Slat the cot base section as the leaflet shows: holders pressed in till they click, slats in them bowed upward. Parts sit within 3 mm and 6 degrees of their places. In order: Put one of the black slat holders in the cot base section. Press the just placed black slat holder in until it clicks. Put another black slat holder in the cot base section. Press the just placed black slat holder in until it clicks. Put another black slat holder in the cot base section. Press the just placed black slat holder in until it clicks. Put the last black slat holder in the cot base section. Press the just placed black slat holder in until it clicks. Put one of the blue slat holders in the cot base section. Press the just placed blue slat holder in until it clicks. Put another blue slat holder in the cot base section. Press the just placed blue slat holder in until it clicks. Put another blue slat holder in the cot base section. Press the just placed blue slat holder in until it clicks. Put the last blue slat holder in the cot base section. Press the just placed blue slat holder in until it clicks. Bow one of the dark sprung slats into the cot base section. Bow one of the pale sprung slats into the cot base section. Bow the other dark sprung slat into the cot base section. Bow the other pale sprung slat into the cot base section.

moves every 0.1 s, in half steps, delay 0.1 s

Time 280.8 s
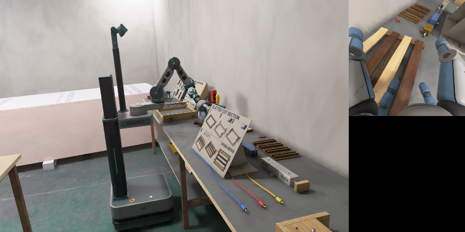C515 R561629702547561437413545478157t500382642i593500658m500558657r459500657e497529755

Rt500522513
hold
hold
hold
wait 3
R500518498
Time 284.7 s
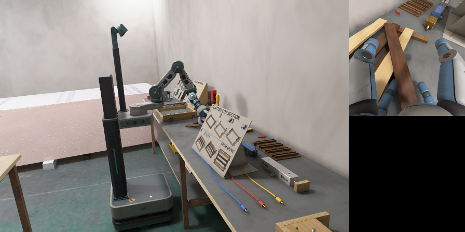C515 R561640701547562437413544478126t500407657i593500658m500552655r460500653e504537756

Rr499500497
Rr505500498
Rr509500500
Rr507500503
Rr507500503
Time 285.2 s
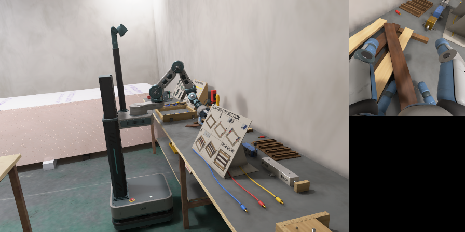C515 R561640701547562437413544478127t500407657i593500658m500552655r460500650e504537756

Rr507500503
Rr505500502
Rr501500501
Rr495500498
R500496500r493500497
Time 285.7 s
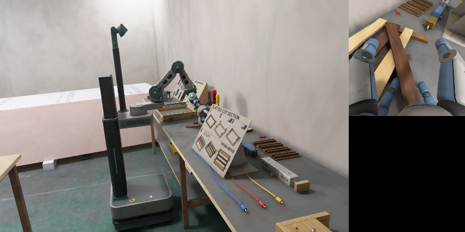C515 R561640701547562437413544478127t500407657i593500658m500552655r467500654e504537757

R500488500r493500497
R500478500r493500497e478488507
R500468500e472482508
R500462502r501500500e470478508
R500464500m500501501r506500503
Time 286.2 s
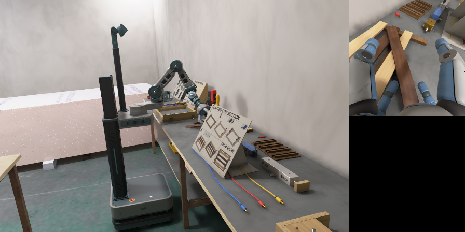C515 R561635702547562437413544478127t500407657i593500658m500552655r457500650e501534758

R500472498m500501502r507500503
R500484500r507500503
Rr504500503
Rr502500503
Rr499500503
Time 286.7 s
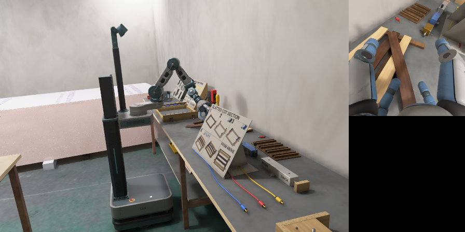C515 R561629701547562437413544478128t500407657i593500658m500553657r465500654e496530758

Rr503500502
hold
hold
hold
hold
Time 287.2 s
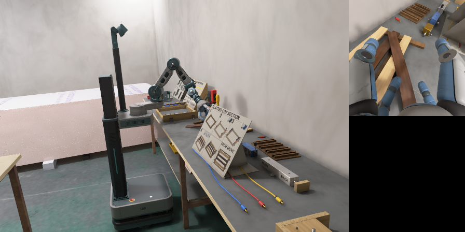C515 R561630701547562437413544478128t500407657i593500658m500553657r468500657e496530758

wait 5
R500500500500490498500
R502500502503482497500
R502500500505474495500
R504498501506470493500
R504498501508468493500
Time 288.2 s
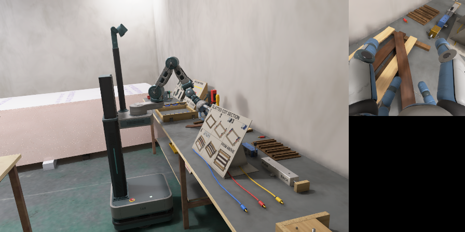C515 R561630702557562445418546467128t500407657i593500658m500553657r468500657e494528754

R506498501508468493500
R504498501507472495500
R504500501507476497500
R504498501505482497500
R502500498505486497500
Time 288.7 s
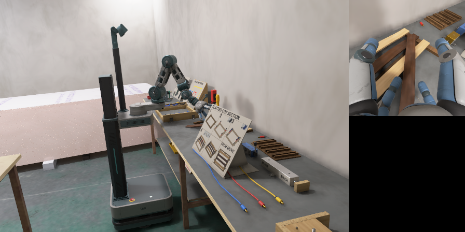C515 R563629703570562464430551451128t500407657i593500658m500553657r468500657e489524741

hold
hold
R500500502
hold
hold
R500516500502500500500
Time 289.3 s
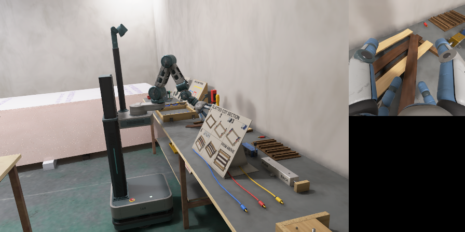C515 R563629703572561468433553449128t500407657i593500658m500553657r468500657e488524736

R498530500
R498534500
R498528500
R500520502
R500516500
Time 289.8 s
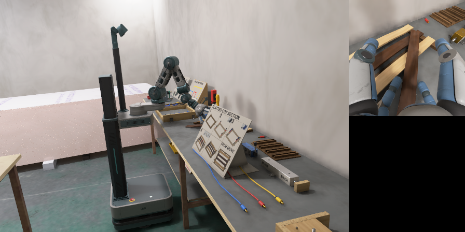C515 R563635703572562469432553449128t500407657i593500658m500553657r468500657e493527733

R500512500
R500506500
hold
hold
R500500500502498500500
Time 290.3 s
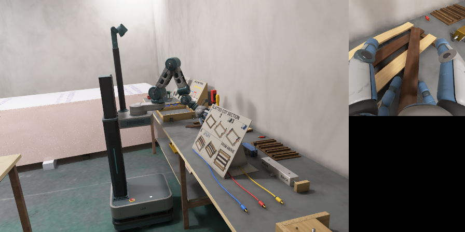C515 R563638703572562469432553449128t500407657i593500658m500553657r468500657e495529732

hold
hold
hold
Rm500488500r506500500
hold
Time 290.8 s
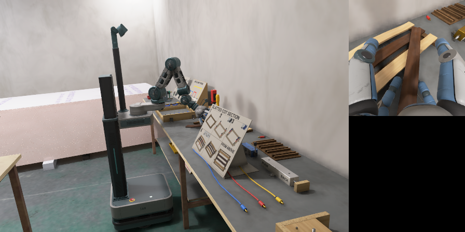C515 R563638703572562470433554449127t500407657i593500658m500553657r468500657e495529732

hold
Rm500490500r504500500
Rm500487500r506500500
Rm500487499r508500499
Rm500484497r509500497
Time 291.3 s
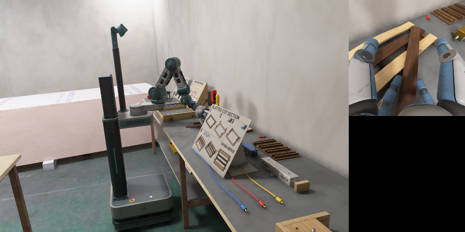C515 R563638703572562470433554449119t500407657i593500658m500544659r472500659e495529732

Rm500483495r511500495
hold
hold
R500480500
R500456500
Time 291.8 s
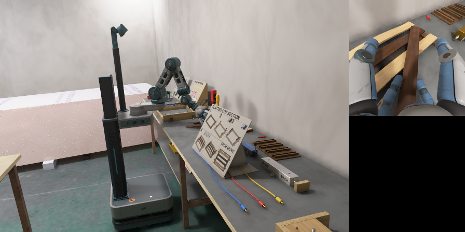C515 R563638703572562470433554449118t500407657i593500658m500544659r473500658e495529732

R500430500
R497416503500498500500
R485416513501486504500
R471428529502472509500e399470521
R458452542502458511500e420482528
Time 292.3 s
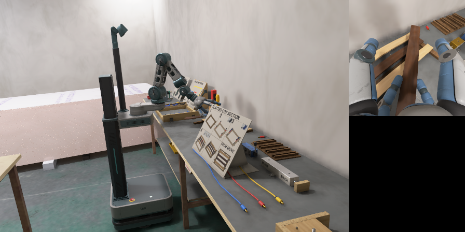C515 R561619705573563475435553445118t500407657i593500658m500544659r473500658e478520738

R453470555501450513500e448492534
R449478567499446512500e464496535
R443482574499442512500e474498533
R439486581500440510500e481498533
R440488589498440510500e485500533
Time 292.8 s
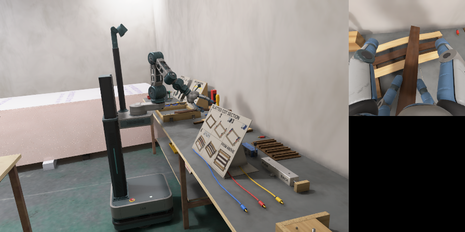C515 R547612722570571508461546420118t500407657i593500658m500544659r473500658e463517747

R436492595498440510500e488500536
R435494601498440508500e490500539
R434496606497440505500e491500543
R431498610497440505500e488500545
R430500614497442503500e484500544
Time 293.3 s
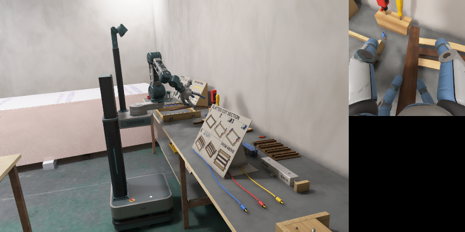C515 R530610749553576538505542409118t500407657i593500658m500544659r473500658e459517758

R432502614500444502500e479502542
R434504617500446502500e475502538
R434506617500446502500e470504534
R433508619502446500500e467508530
R435508619502448498500e464510523
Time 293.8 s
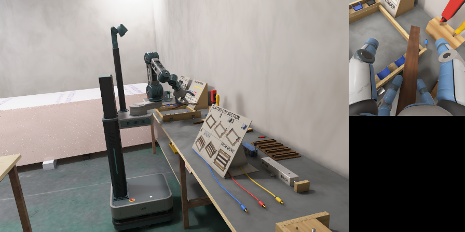C515 R511611779528577557547540422118t500407657i593500658m500544659r473500658e453517770

R430512626502448498500e466510523
R432512624502450498500e474510525
R442512618504454499500
R441512620506454499500
R441514620506456499500
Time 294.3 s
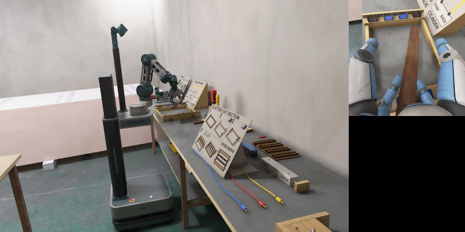C515 R494614811502575566577541451118t500407657i593500658m500544659r473500658e446519777

R444516617506458499500
R452522600506464499500
R465530576506472499500
R480530545504484501500
R491524521502494500500
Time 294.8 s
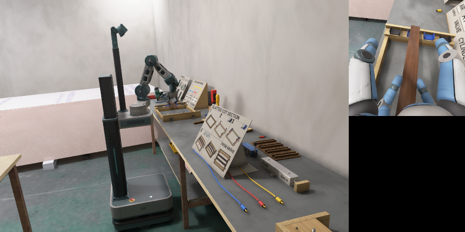C515 R481620836480572566588543480118t500407657i593500658m500544659r473500658e451522783

R497514505
hold
hold
hold
hold
R502510498503500497500
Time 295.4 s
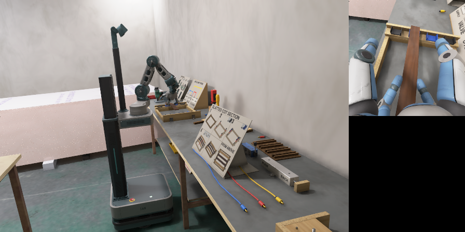C515 R480623838479572567588543481118t500407657i593500658m500544659r473500658e454523784

R503520497503498495500
R500524498
R500520500
R498516500
R500514500
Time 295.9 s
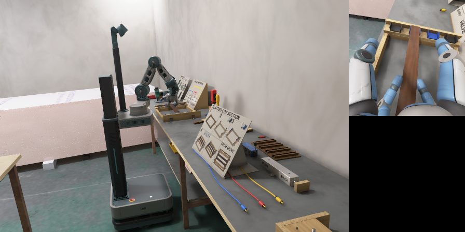C515 R480627838480571567589541483118t500407657i593500658m500544659r473500658e457525783

R499508504
R498504508
R499502506502500500500
R500504502504500501500
R502506500506500501500
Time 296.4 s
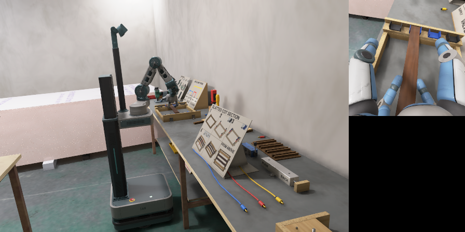C515 R480629838480571568589541483118t500407657i593500658m500544659r473500658e459526784

R500508498506500501500
R500510498
R500508498504500501500
R500504498
hold
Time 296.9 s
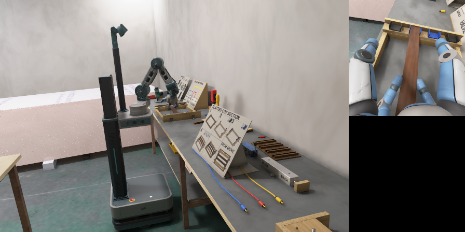C515 R480631838480568571589543485118t500407657i593500658m500543659r473500658e463528782

hold
R500502500
R500502502
R499502504
R499504506
R499508504
Rm500497499r501500500
R500506502m500495498r502500499
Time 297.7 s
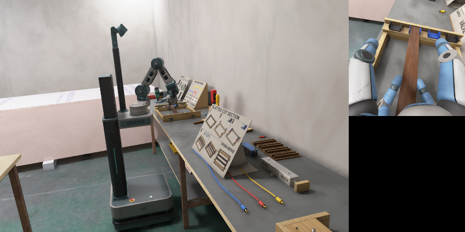C515 R480631838480568571589543484118t500407657i593500658m500543658r473500658e463528782

R502502502m500492497
R502498500m500489496r504500498
Rm500486496r505500498
Rm500484496r508500498
hold
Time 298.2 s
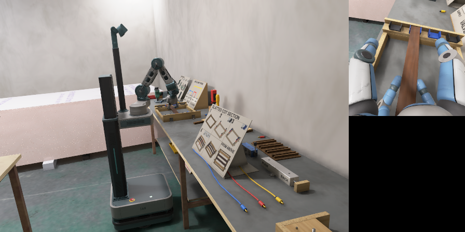C515 R480632838479568571589543485118t500407657i593500658m500543657r471500658e463529782

hold
Rm500514500r496500500
Rr494500499
Rm500514500r493500499
Rm500507500r496500499
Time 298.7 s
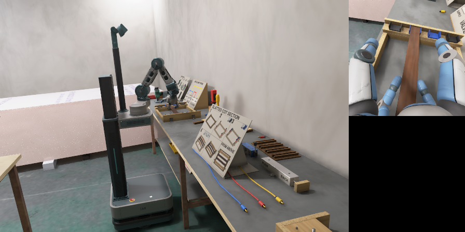C515 R480631838479568571589543485125t500407657i593500658m500550657r468500658e463529782

Rm500499500r501500500
Rm500496500
Rr503500500
Rm500497500
hold
hold
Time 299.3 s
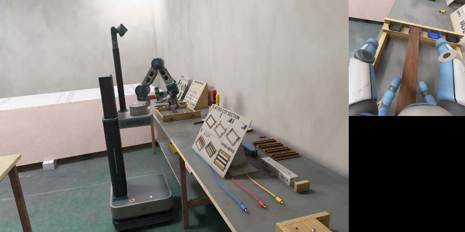C515 R480632838480568571589543485127t500407657i593500658m500552657r467500658e463529782

R500476500
R498452498502500498500
R495444495513500497500e472484490
R496454491521500496500e487500477
R499472494519500498500e500508480
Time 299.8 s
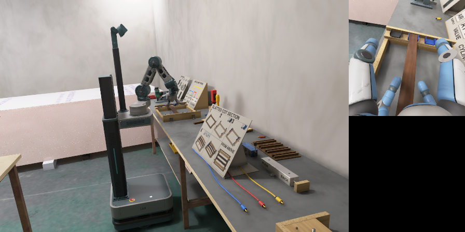C515 R480623838481564574590542487126t500407657i593500658m500552657r467500658e458525781

R498488498
hold
hold
R497518503497498495500
R494534507495498493500
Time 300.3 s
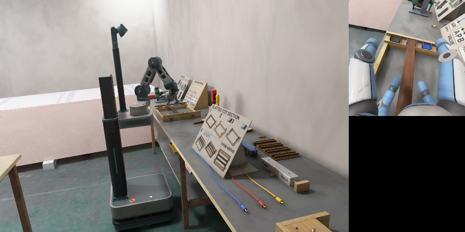C515 R480620837481560578590542489126t500407657i593500658m500552657r467500658e458526779

R494538509495500495500
R497534503
R500524500498500498500
R500516500
R500510500
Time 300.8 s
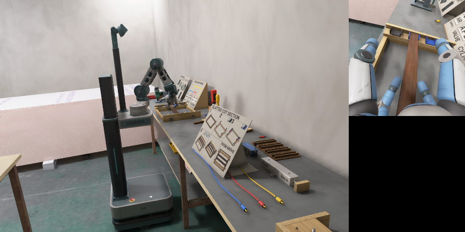C515 R479629839483562576592539489126t500407657i593500658m500552657r467500658e461529779

R500508500
hold
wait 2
Rm500489500r506500500
hold
hold
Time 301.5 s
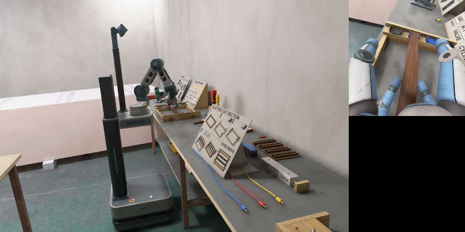C515 R479630839483563576592538489124t500407657i593500658m500550657r469500658e462530779

Rm500489500r504500500
Rm500487499r506500499
Rm500485498r508500498
Rm500483496r510500496
Rm500482495r511500495
Rr512500494
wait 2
R498490502
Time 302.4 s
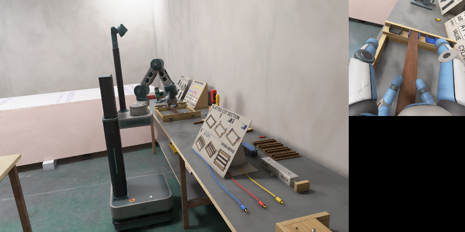C515 R479630838483563576592538489118t500407657i593500658m500544659r473500658e462530779

R498480502
R496476499
R498476500
R505474495498500502500
R510474490493500503500
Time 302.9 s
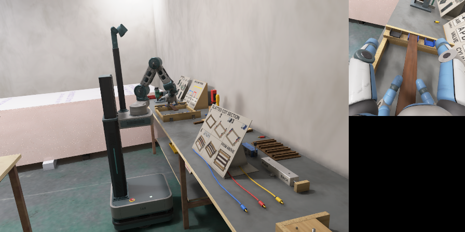C515 R479625839483563576592538488118t500407657i593500658m500544659r473500657e459527780

R508482490495500503500
hold
hold
hold
R500502502495500497500
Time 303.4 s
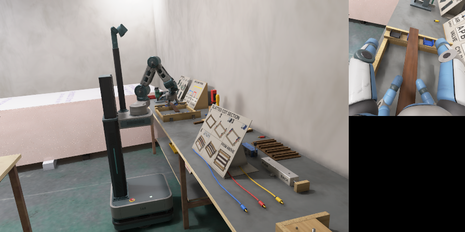C515 R480622837482565574591539487118t500407657i593500658m500544659r473500657e456525780

R497504503489500494500
R495504505486502491500
R497504503486502491500
R500508500491502494500
R500512498
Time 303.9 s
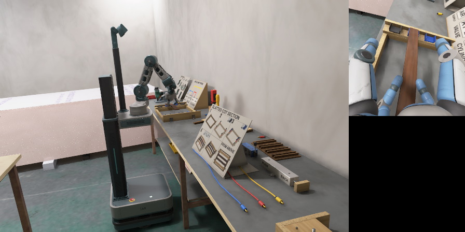C515 R480624838487572568593532483118t500407657i593500658m500544659r473500657e450523784

R500516498
R500518500
R500518500
R500514500
R499508504
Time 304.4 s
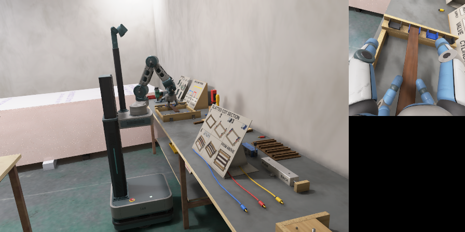C515 R480628838488573568593532482118t500407657i593500658m500544659r473500657e452524784

R498502508
R499502506502500500500
R500504502504500501500
R501508496504500501500
R501508496504500501500
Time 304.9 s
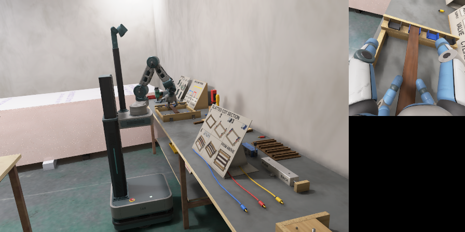C515 R480629839487571569593533483118t500407657i593500658m500544659r473500657e454525784

R501508494504500501500m500495498r501500501
R501508494m500493497
Rm500492497r502500501
Rm500489496r503500500
Rm500486496r504500499
Rm500483496r505500497
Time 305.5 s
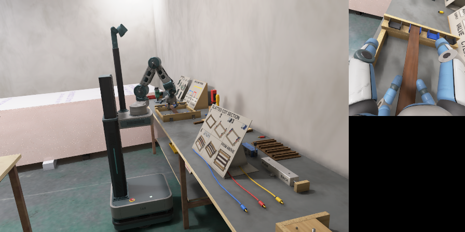C515 R480631838487570570593534484119t500407657i593500658m500544657r473500659e457527782

hold
Rm500511500r489500500
Rm500514500r488500501
Rm500514499r487500501
Rm500506499r495500500
Rm500498500r502500499
R500500500m500495500r505500499
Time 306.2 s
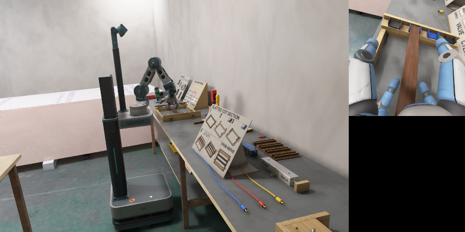C515 R480631838487570570593534484131t500407657i593500658m500557657r460500659e457527782

hold
hold
R500500500502500500500
hold
hold
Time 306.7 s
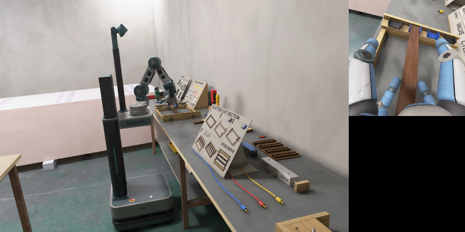C515 R480631838487570571593534484127t500407657i593500658m500552657r465500658e457527782

R500480500
R503460497500502500500e461484502
R514444481500512500500e444480496
R526440463500524500500e439478491
R545460442502540502500e451484481
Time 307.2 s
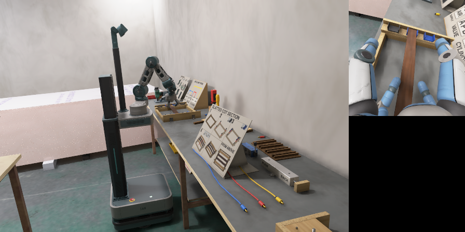C515 R481624836489569571592534481127t500407657i593500658m500552657r465500658e451524782

R559484427503550503500e471496473
R565496418503556503500
R567500416502558500500
R567502416502558500500
R567500416502556500500
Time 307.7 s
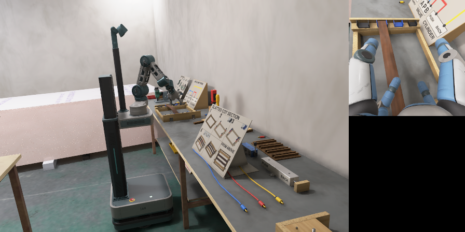C515 R497619818520568570574536444127t500407657i593500658m500552657r465500658e443522776

R568500414502556500500
R568500414502556500500e492502488
R566500414502556498500e492504488
R566498414500556498500
R570500413500558498500
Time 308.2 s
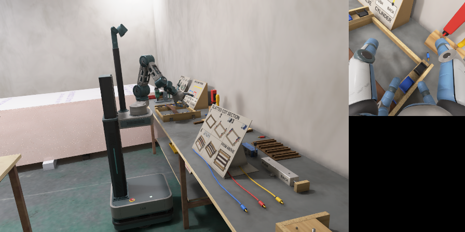C515 R515619795552567553537538416127t500407657i593500658m500552657r465500658e443522772

R570500413500558498500
R566498412500556498500
R566498412500556498500
R569500410501558496500
R569500410501558496500
